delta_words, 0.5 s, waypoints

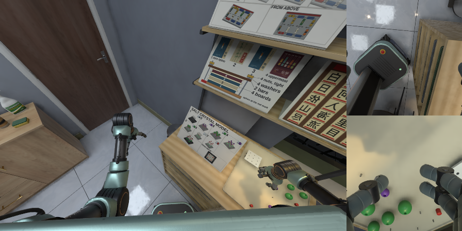R 559 785 170, 18 98 5, -10 -3 99, 37, tips 0 -28 146, 12 26 147, -12 26 147. L -233 654 335, 0 100 0, 65 0 76, 126, tips 0 75 145, 12 -74 147, -12 -74 147. Base. Camera 1660, 0 76 66, 100 0 0

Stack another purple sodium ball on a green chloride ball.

R right 10 down 37 near 133 cw 18 tipleft 6 close 1t500500500i500500500m500500500 L right 0 B500500500
